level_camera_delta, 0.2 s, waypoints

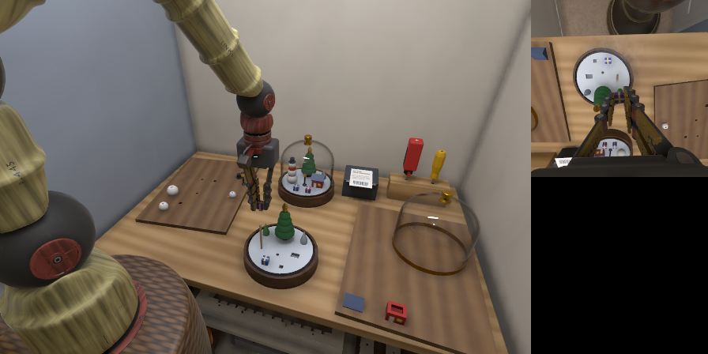R -29 477 625, 0 100 1, -95 -1 32, 17. Base. Camera 668, -2 54 84, 100 3 0

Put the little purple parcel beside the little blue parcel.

R546488417499502500491 B500501500
